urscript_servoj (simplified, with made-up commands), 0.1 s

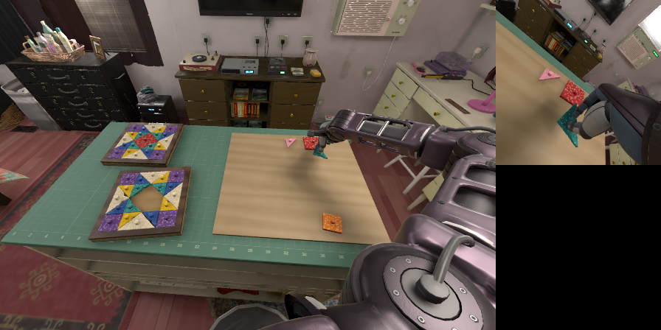R joints 76 85 -94 93 53 -51 64, 452 -511 939, 0 -1 -100, 78 -62 1, 2, tips 12 27 104, 14 46 105, 5 36 61, -8 34 54, -17 33 49. Torso joints 700. Base. Head -28 48. Camera 114 -35 1421, 60 -31 -74, -47 -88 0
servoj([1.3273, 1.4819, -1.6461, 1.6185, 0.9186, -0.8827, 1.1235])
rq_move(249)
set_thumb([0.012, 0.027, 0.104])
set_index([0.014, 0.046, 0.105])
set_middle([0.005, 0.036, 0.061])
set_ring([-0.008, 0.034, 0.054])
set_little([-0.017, 0.033, 0.049])
set_torso([0.700])
set_base([0.000, 0.000, 0.0000])
set_head([-0.4874, 0.8363])

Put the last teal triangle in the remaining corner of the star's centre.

servoj([1.3157, 1.4514, -1.6292, 1.7004, 0.9135, -0.8550, 1.0595])
rq_move(255)
set_thumb([0.013, 0.029, 0.104])
set_index([0.013, 0.043, 0.105])
set_little([-0.018, 0.033, 0.049])
